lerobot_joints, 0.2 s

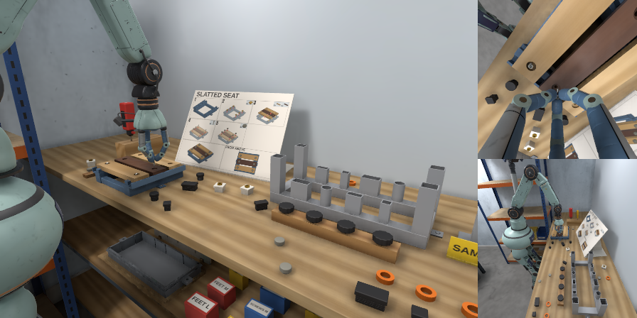R joints -2 25 125 0 25 -12, 388 15 92, 0 0 -100, 97 25 0, 4, tips 0 -9 146, 9 6 146, -8 4 145. Torso joints 307. Base. Camera -114 -726 354, 74 60 -30, 62 -78 -2
{"j1.pos": -2.0, "j2.pos": 24.7, "j3.pos": 124.6, "j4.pos": 0.1, "j5.pos": 25.4, "j6.pos": -12.5, "grip.pos": 3, "thumb_x.pos": 0.0, "thumb_y.pos": -9.4, "thumb_z.pos": 146.0, "index_x.pos": 9.4, "index_y.pos": 5.7, "index_z.pos": 145.7, "middle_x.pos": -8.5, "middle_y.pos": 4.4, "middle_z.pos": 145.5, "t1.pos": 306.8, "forward.pos": 0.0, "left.pos": 0.0, "turn_left.pos": 0.0}

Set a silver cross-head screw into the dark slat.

{"j1.pos": -2.1, "j2.pos": 24.9, "j3.pos": 124.8, "j4.pos": 0.0, "j5.pos": 25.0, "j6.pos": -12.3, "grip.pos": 0, "thumb_x.pos": 0.0, "thumb_y.pos": -2.3, "thumb_z.pos": 142.2, "index_x.pos": -0.4, "index_y.pos": 0.0, "index_z.pos": 139.8, "middle_x.pos": 1.5, "middle_y.pos": -0.6, "middle_z.pos": 139.8, "t1.pos": 306.8, "forward.pos": 0.0, "left.pos": -0.2, "turn_left.pos": 0.0}
